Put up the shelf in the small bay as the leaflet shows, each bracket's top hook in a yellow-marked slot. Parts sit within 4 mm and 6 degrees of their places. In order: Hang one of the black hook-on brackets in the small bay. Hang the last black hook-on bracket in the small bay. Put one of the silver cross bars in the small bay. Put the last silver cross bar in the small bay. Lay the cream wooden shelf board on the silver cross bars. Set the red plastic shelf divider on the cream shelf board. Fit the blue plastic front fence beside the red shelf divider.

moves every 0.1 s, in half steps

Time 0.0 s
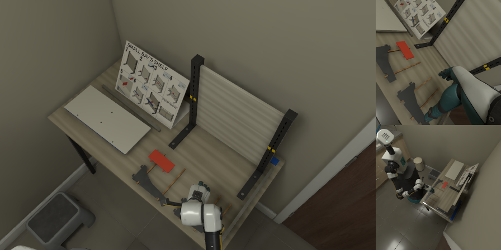C559 R513802345500600500527500596096t515488623i521606624m504606625r487607622l472604602e524790253

R498496500
hold
Ri501500500r500489501l500498501
Ri502500500m501500500r500458494l502476507
Rm502500500r502436467l506446496
Rm502500500r503448447l507438468
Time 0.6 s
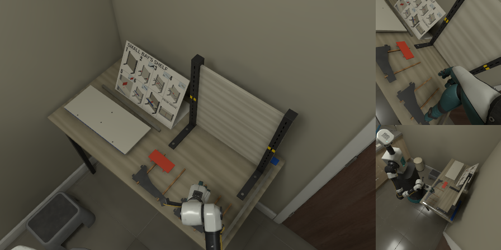C559 R513802345500600500527500596096t515488623i523605624m505606625r488564615l474579609e524790253

Ri501500500r502475456l504461454
Rl502488462
hold
Rr500501495l501500494
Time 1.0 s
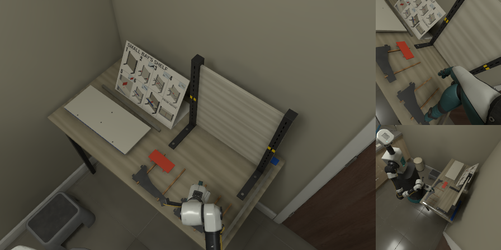C559 R513802345500600500527500596096t515488623i524605624m506606625r490539571l478539563e524790253

Rl500500498 B497503503
B488511512
B478521523
R487492494 B470528531
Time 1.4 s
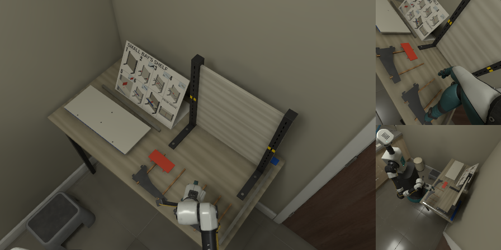C559 R506803345499600500524501597096t515488623i524605624m506606625r490540567l478539560e519790254

B467530532
B470528529
B478521523
B488511513
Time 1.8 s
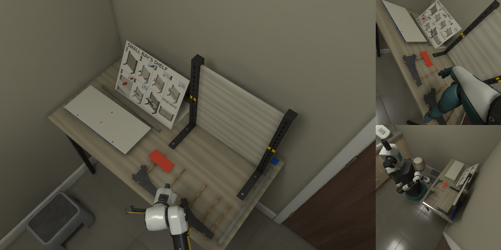C559 R480802341500600500516500599096t515488623i524605624m506606625r490540567l478539560e504790252

hold
hold
hold
hold
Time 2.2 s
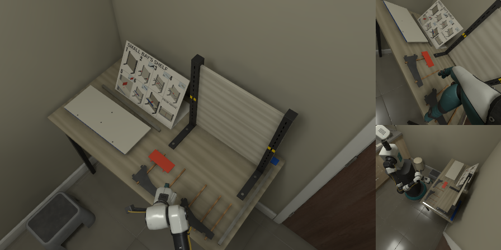C559 R482803342499600500515500599096t515488623i524605624m506606625r490540567l478539560e504790252

hold
hold
hold
hold
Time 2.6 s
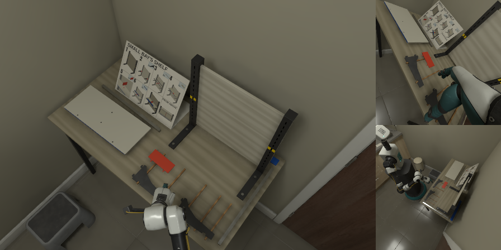C559 R480802341500600500515500599096t515488623i524605624m506606625r490540567l478539560e503790252

hold
R498504500
R496516500e504516500
R496532499e506532499
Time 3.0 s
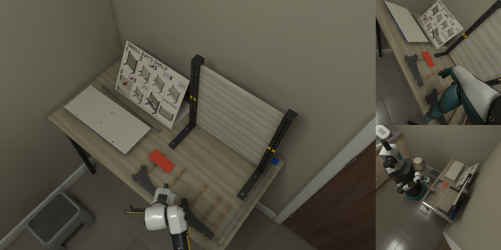C559 R480804342500600500515500599096t515488623i524605624m506606625r490540567l478539560e503791252

R496548499e508546499
R498554500e507546495
R498550500e508544497
R498544500e510540499
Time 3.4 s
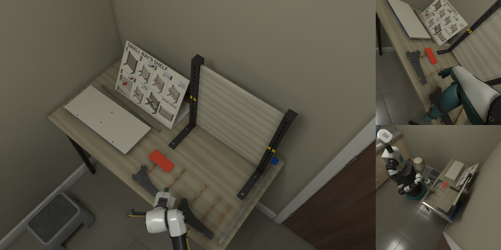C559 R480815342500600500515500599096t515488623i524605624m506606625r490540567l478539560e504801252

R498538500500500500500e510538503
R498540500e512538500
R498538498e512538502
R498540498e514538500
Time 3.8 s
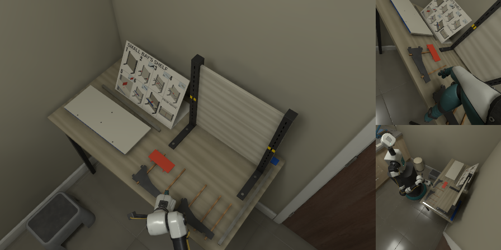C559 R480824342500600500515501599096t515488623i524605624m506606625r490540567l478539560e505810252

R498536498e514536502
R498524500e519532508
hold
hold
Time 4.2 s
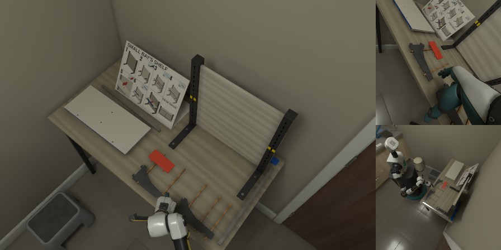C559 R480830342500600499515501599096t515488623i524605624m506606625r490540567l478539560e508816254

hold
hold
hold
hold
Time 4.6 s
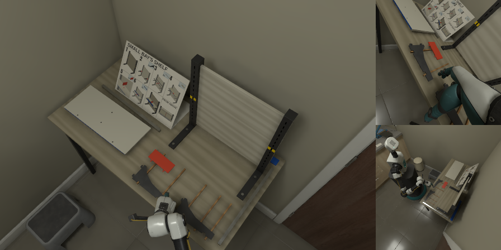C559 R480829342500600500515500599096t515488623i524605624m506606625r490540567l478539560e508816254

R516496498502512498500t500510501i500486501m500489500
R538494495502524498500t500512501i500485501m500488500
R562490492502536498500t500513501i500487500m500488500
R575490491502544498500t500511500i500496500m500490500
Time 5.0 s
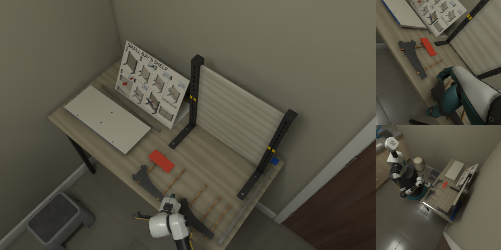C559 R487829341501600501529499596078t515499624i524591625m506595625r490540567l478539560e512812252

R585490489502552498500t500506500i500497500m500495500
R587492489504552498500t500504500m500495500
R583498490504550498500t500509500i500494500m500496500r500500498l501500499
R573510489504544498500t500501500i500499500m500499500r500500499l501500500
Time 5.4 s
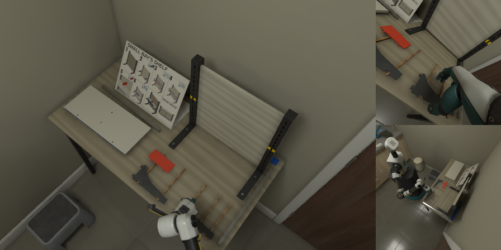C559 R505828339502600502560497580065t515507624i524587625m506588625r490540566l479539560e520803248

R543530493502528498500m500499500
R520546496
R502552498500502500500
R498546498
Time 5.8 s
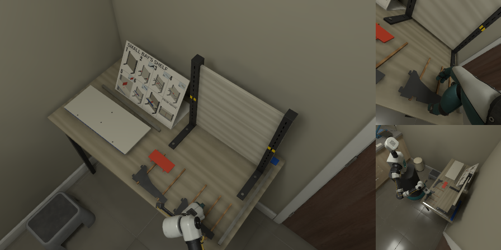C559 R511836338503600503570496571065t515507624i524587625m506587625r490540566l479539560e519804245

R496528500
hold
hold
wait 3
R496494499
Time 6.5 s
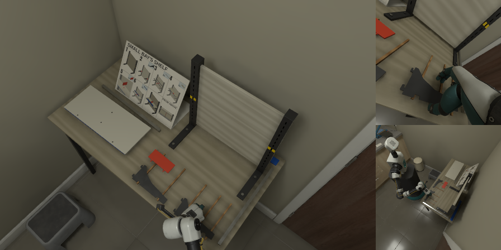C559 R511840338503600503570496571065t515507624i524587625m506587625r490540566l479539560e518806244

hold
hold
hold
R498508498
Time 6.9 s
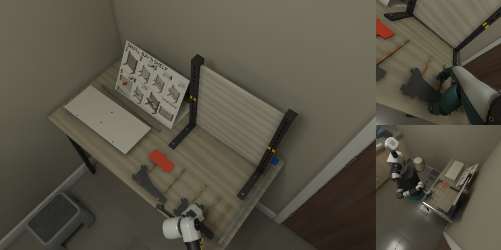C559 R511840338503600503570496571065t515507624i524587625m506587625r490540566l479539560e518806244

R498518498
R498522498502502498500
R498520500
R498516500
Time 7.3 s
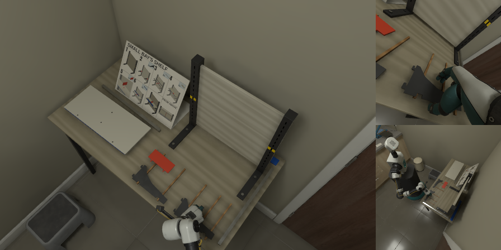C559 R511844338504600503570495571065t515507624i524587625m506587625r490540566l479539560e516809243

R498512500
hold
R498500498
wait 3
R498498498
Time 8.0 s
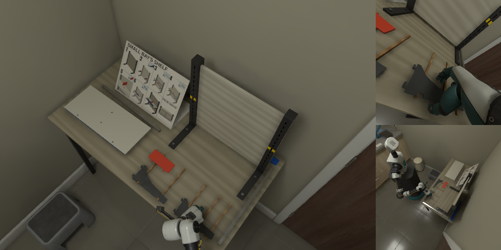C559 R511846338504600504570495571065t515507624i524587625m506587625r490540566l479539560e515810242

R498502498
R498506498
R498510500
R500510500500500502500
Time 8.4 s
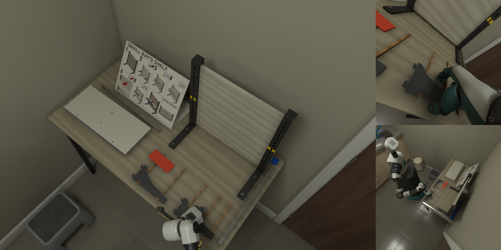C559 R511848338504600503570495571065t515507624i524587625m506587625r490540566l479539560e514811242

R498508500
R498506498
R498508498
R498496498
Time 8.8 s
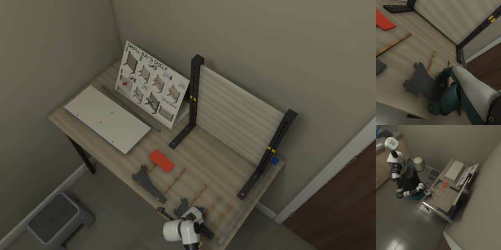C559 R511849338503600504570496571065t515507624i524587625m506587625r490540566l479539560e514811242

hold
hold
hold
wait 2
R498496500500498498500
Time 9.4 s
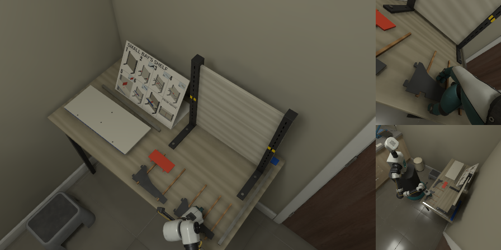C559 R511849338503600504570496571066t515506624i524587625m506587625r490540566l479539560e514811242

R500496500t500505500i500495500m500495500
hold
Rt500505500m500495500
Rt500505500i500495500m500495500
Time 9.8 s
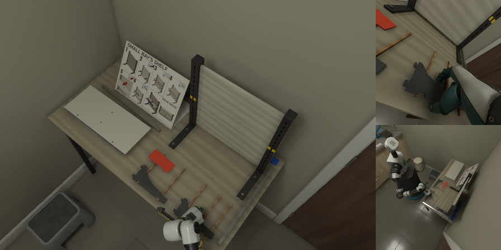C559 R511849338503600503570495571057t515511624i524583625m506582625r490540566l479539560e514811242

Rt500504500i500495500m500495500
Rt500504500i500495500m500495500
Rt500504500i500495500m500495500
Rt500504500i500495500m500495500
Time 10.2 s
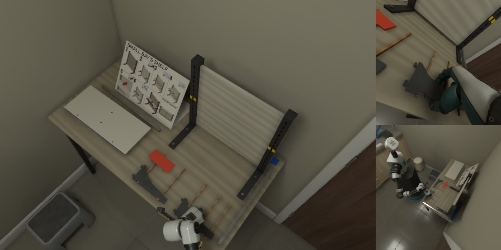C559 R511849338503600503570495571047t515515624i524577625m506576625r490540566l479539560e514811242

Rt500499500i500495500m500495500
Ri500499500m500495500
Rm500495500
Rm500495500
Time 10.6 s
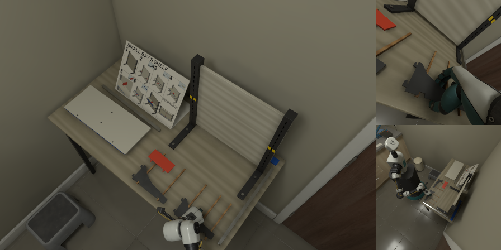C559 R511849338503600503570495571045t515513624i524575626m506571626r490540566l479539560e514811242

Rt500508499i500496499m500497499
Rt501521497i499490498m500493497r500500498l500500498
Rt502532493i499485497m500488495r500500497
Rt503533492i498485497m500486495l501500497
Rt503533491i498483496m499484494r500500497l501500497
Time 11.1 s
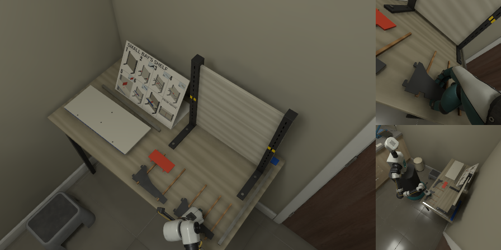C559 R511849338503600503570495571040t515516624i523573625m507570625r490540563l479539557e514811242

Rt502525495i499486497m499488496r500500497
Rt502523495i499487497l500500498
Rr500500497l500500498
Rm500489496l500500498
hold
Rr500501498l500501498
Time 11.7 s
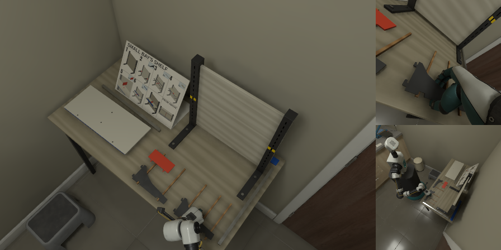C559 R511849338503600503570495571040t515516624i523573625m506570625r490540558l479540553e514811242

hold
hold
Rr500501498l500501499
hold
hold
Rr499502499l500501499
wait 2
R496492499
R496486499500502500500
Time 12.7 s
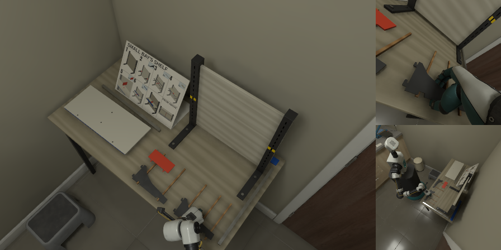C559 R511849338503600503570495571040t515516624i523573625m506570625r490543556l478542550e514811242

R498476498
R498466500t503527494i499486497m499487496
R498460500t503530493i499484497m499486495
R496456499t504533491i499483496m499484494
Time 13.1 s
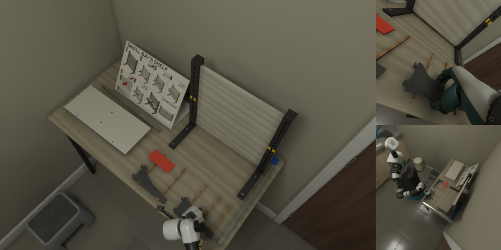C559 R511845338503600503571495571040t515516624i523573625m506569625r490543556l478542550e516809243

R498460498
R498468498
R498480498t503533491m500485494
hold
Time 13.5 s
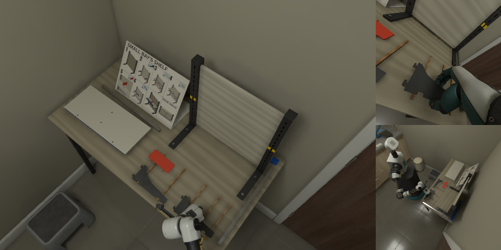C559 R511838338503600503570495571039t516516624i524573626m506569625r490543556l478542550e518806244

hold
hold
R498488502499506508500
R500480504500512516500
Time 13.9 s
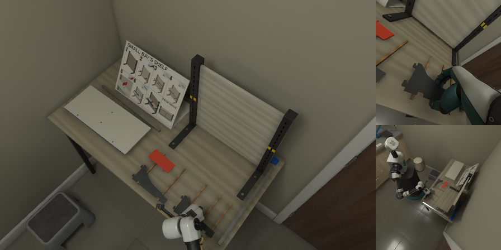C559 R511838338503600503571496571039t516516624i524573626m506569625r490543556l478542550e518805245

R503470508499520526500
R505466507500524532500
R503462510499528536500
R505462509499528536500
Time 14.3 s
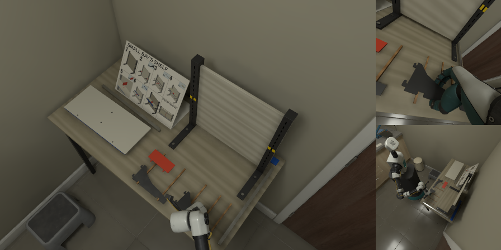C559 R512832340481598504581513558039t516516624i524573626m506569625r490543556l478542550e521801249

R503462508499528538500
R505460507499528538500
R505460507499528538500
R503462508499530538500
